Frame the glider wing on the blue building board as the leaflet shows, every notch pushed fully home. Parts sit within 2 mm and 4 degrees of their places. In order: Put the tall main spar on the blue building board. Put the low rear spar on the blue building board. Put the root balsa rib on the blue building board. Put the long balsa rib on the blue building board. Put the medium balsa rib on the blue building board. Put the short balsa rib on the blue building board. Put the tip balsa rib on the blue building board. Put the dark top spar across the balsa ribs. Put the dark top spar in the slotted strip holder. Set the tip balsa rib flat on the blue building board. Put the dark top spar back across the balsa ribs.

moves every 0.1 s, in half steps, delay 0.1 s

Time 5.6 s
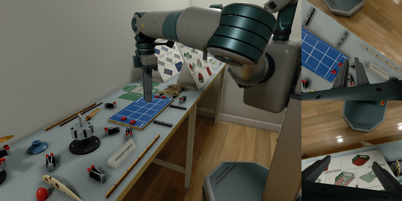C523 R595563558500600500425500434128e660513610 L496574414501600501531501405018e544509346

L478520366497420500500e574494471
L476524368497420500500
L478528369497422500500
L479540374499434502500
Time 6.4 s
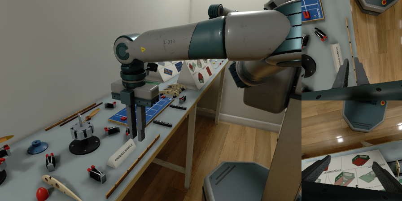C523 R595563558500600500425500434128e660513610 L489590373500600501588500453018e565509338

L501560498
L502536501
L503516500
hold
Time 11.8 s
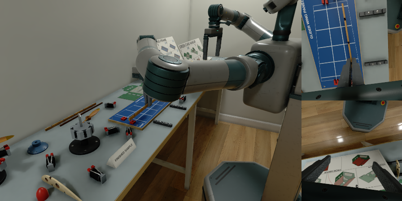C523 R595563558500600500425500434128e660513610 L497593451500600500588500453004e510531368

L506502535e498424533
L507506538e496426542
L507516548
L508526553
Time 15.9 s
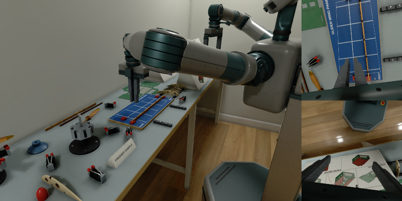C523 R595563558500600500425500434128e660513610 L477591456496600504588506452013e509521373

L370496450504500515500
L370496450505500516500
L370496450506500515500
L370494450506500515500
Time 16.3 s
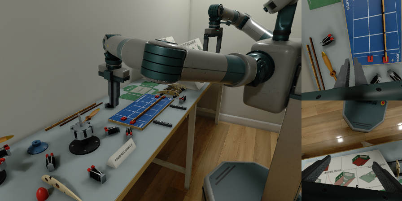C523 R595563558500600500425500434128e661513610 L452591446488599508587515452013e509527371

L370494450506500515500
L370494450505500516500
L369496452505500516500
L369496452505500516500
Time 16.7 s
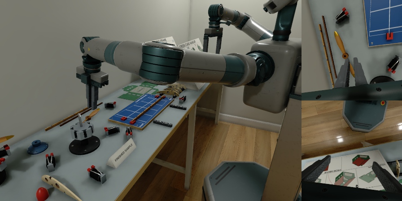C523 R595563558500600500425500434128e661513610 L429590438481597512585523453013e507526374

L367498454505500516500
L372500454505500514500
L386508462503500512500
L406518472
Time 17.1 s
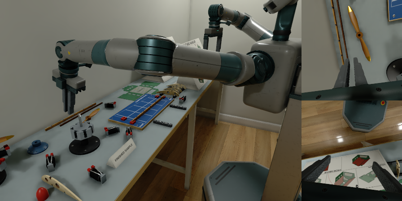C523 R595563558500600500425500434128e661513610 L410591430475596515584529454013e503524381

L437528488
L464534498
L485526504
hold
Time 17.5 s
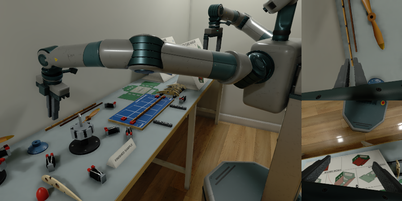C523 R595563558500600500425500434128e661513610 L396596427472595516583532454013e497526393

hold
hold
hold
L500508503
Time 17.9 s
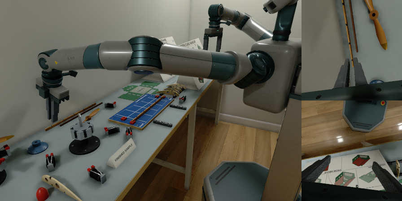C523 R595563558500600500425500434128e661513610 L396597427471595516582533454013e497526393

L498520506500498500500
L494532508
L493538510
L492534507
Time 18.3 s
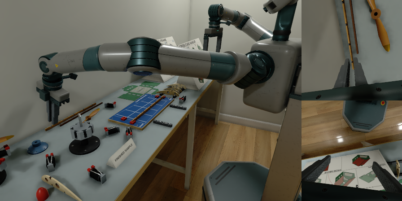C523 R595563558500600500425500434128e661513610 L394602429472595515583532454013e495527395

L496526505
L498512503502500501500
hold
hold
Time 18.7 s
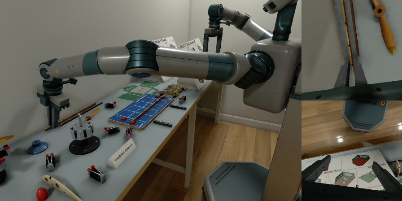C523 R595563558500600500425500434128e661513610 L393606429472595516583532455013e495529397

L503496500500500500487
hold
hold
hold
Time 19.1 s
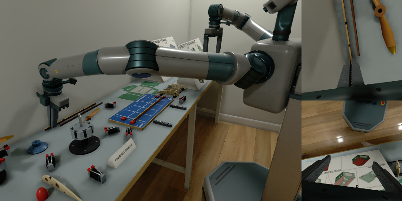C523 R595563558500600500425500434128e661513610 L393606429472595516583533455003e494529397

hold
L506486499
L506472499
L504450498
L507432500
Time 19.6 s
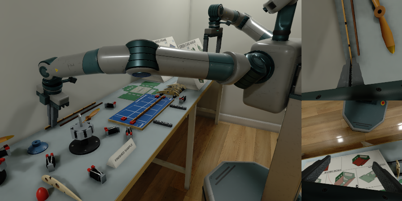C523 R595563558500600500425500434128e661513610 L393604429472595516583533455003e495529397

L526430505
L553438512498500496500
L588456516496502492500
L613470519494502488500
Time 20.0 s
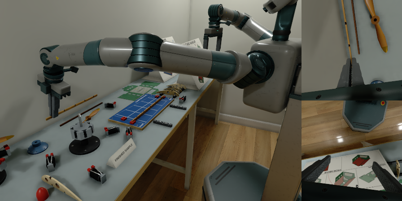C523 R595563558500600500425500434128e661513610 L398593430472595515583532454003e497524393

L630484522492504487500
L636492524492504484500
L639500524490504483500
L639502524490502480500
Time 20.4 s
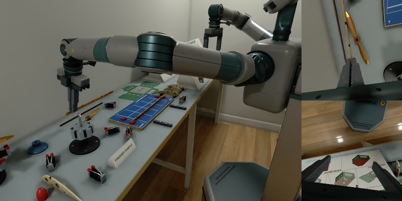C523 R595563558500600500425500434128e661513610 L422590435480597511584523451003e505523378

L638504523490502480500
L638504523492504481500
L638504523490504483500
L639506524490504483500
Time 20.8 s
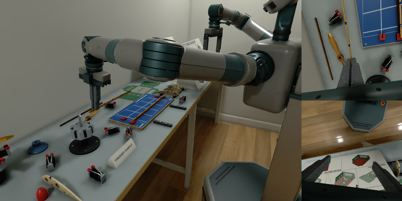C523 R595563558500600500425500434128e661513610 L445591440489599506585512449003e509526371

L638508523490502483500
L633516522490502483500e504516488
L616524519494502485500e500520493
L592532514e500528490
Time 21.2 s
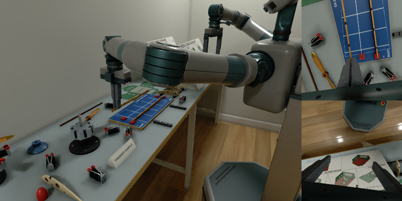C523 R595563558500600500425500434128e660513610 L464593443496600501585504447003e510527369

L557534507e498522496
L529532504e497522498
L510520500
hold
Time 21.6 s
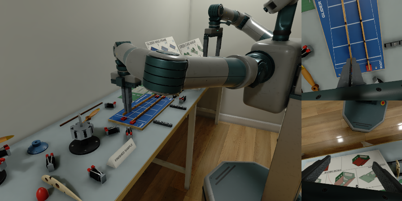C523 R595563558500600500425500434128e660513610 L473599445500600500585500447003e510532368

hold
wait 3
L504498498
hold
hold
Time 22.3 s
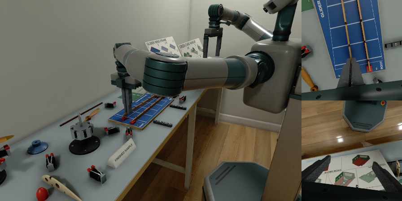C523 R595563558500600500425500434128e660513610 L473600445500600500585500447003e510533368

L502498497
hold
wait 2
L504500498
L504502498
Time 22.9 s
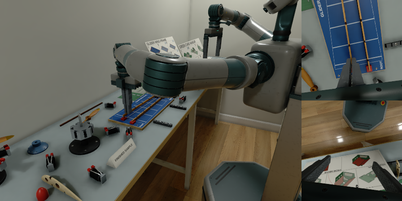C523 R595563558500600500425500434128e660513610 L473600445500600500585500447003e510534368

L504504498
L503506500
L503506500
L503508500
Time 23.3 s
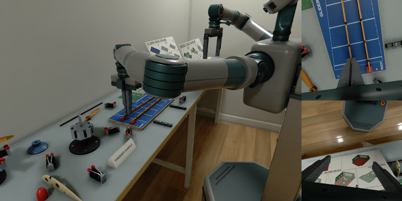C523 R595563558500600500425500434128e660513610 L473601445500600500585500447003e510534367

L504508498
L504510498
L504508498
L504508498
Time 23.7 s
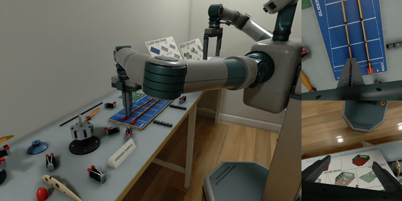C523 R595563558500600500425500434128e660513610 L473603445500600500585500447003e509536367

L504506498
hold
hold
L502504497
L502502497498500499514
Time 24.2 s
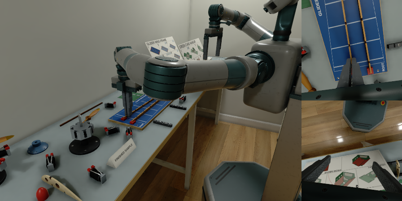C523 R595563558500600500425500434128e660513610 L473603445500600500585501447003e509536367

L502500497
R503498500
hold
hold
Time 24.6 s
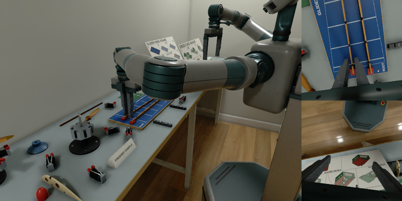C523 R595563558500600500425500434128e660513610 L473604445500600500585500447017e509535368

hold
L504498498
hold
L504494498
L503480500
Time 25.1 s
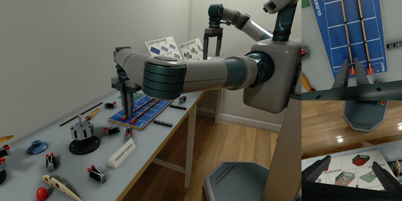C523 R595563558500600500425500434128e661513610 L474603445500600500585500447017e509535368

L502462497
L500446483500498500500
L497440468500494500500e516486482
L491452446500486500500e532462471
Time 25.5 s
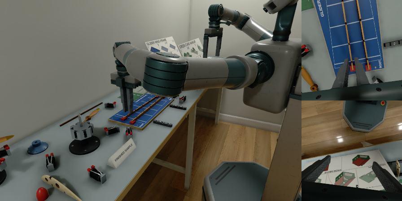C523 R595563558500600500425500434128e661513610 L473596443500600500585500448017e511533366

L487466430500478500500e544436468
L485478419500472500500e554428465
L482482404500460500500
L476486382500444500500
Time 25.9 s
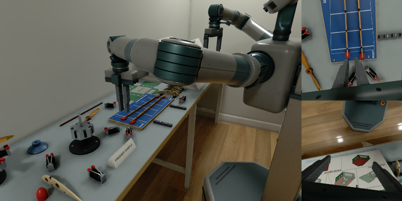C523 R595563558500600500425500434128e661513610 L471592432500600500591500459017e517524362

L468490359500430500500
L466492348499422502500
L466494345497420500500
L466494345497420500500
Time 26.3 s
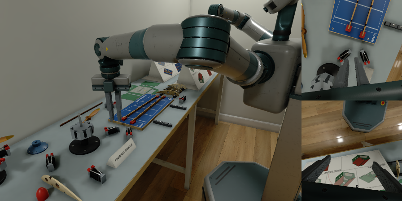C523 R595563558500600500425500434128e661513610 L464590405500600501600500505017e532511354

L462494347497420500500
L458496346499420502500
L451496349499420502500
L444498351499420502500
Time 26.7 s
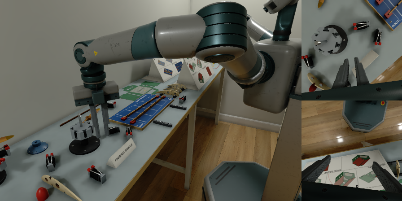C523 R595563558500600500425500434128e661513610 L458590382500600501589499545017e536508352

L439498355497422500500
L435498359497426500500
L438502372497440500500
L445506389497458500500
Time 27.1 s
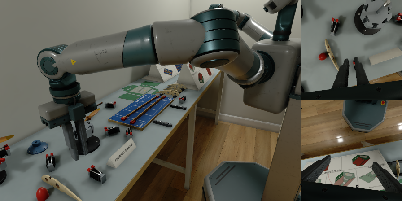C523 R595563558500600500425500434128e661513610 L446590354500600501556499583017e531513354

L460514420497478500500
L477524453497490500500
L492526481
hold
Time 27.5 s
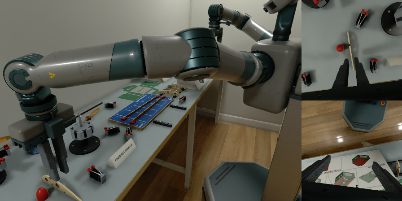C523 R595563558500600500425500434128e661513610 L441593343501600501547499588017e525519356

hold
hold
hold
hold
hold
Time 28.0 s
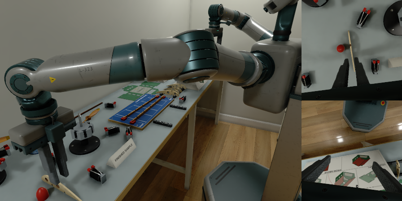C523 R595563558500600500425500434128e661513610 L440595343500600500547500588017e525520356

L502498501
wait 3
L506508502
L508522503
L506534502
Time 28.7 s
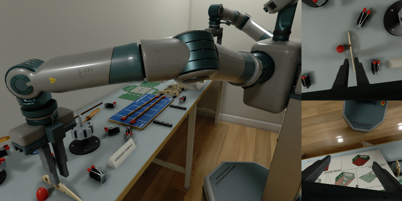C523 R595563558500600500425500434128e661513610 L441596344500600500547500588017e525521356

L503538502502500501500
L502534501
L502526501
L504514501
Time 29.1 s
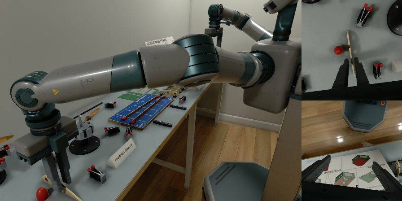C523 R595563558500600500425500434128e661513610 L441603344500600500547500588017e525523355

L504506501499500502482
hold
hold
hold
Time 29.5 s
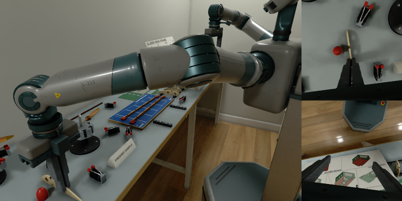C523 R595563558500600500425500434128e661513610 L441604344500600500547500588003e525523355

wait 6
L502496501
L502486501
L502472501
L504446501
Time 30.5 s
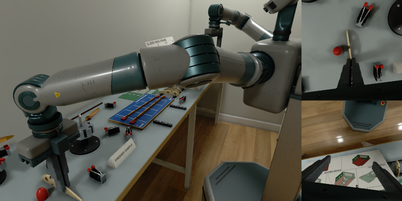C523 R595563558500600500425500434128e661513610 L441603344500600500547500588003e525523355

L508426506500504500500
L518410529500520500500
L531406556500540500500
L540414570500560500500
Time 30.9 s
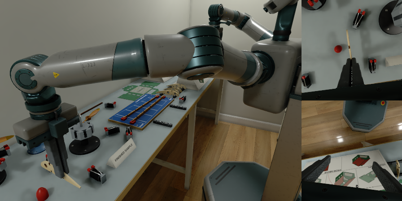C523 R595563558500600500425500434128e661513610 L443589348499600499556501583003e528516355

L541426573501572498500
L540442570501578498500
L537452570501580498500e522478494
L538460573503582500500e519480494
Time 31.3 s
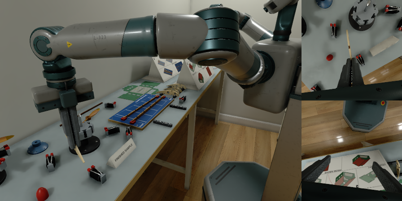C523 R595563558500600500425500434128e661513610 L449579359499600499583501556003e533510353

L537464577503582500500e514488495
L536470579501582498500
L533478582501582498500
L532486584501580498500
